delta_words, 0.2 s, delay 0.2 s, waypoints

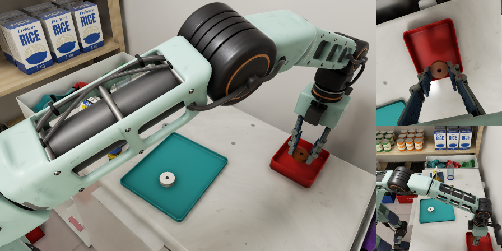R 315 526 507, 1 100 -1, 76 -1 -65, 36. Base. Camera 605, 2 66 75, 100 -3 0

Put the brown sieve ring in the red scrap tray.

R down 20 away 5 tipaway 0 close 10 B500500500
